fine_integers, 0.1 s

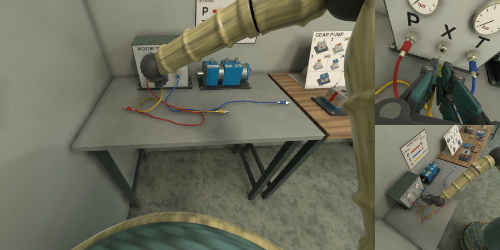R 746 340 970, 75 28 -60, 35 -94 0, 9. Camera 129 23 1322, 69 20 -70, 29 -96 0
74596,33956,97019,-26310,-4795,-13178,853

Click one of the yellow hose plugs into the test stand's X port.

74835,33955,96856,-26287,-4774,-13194,4
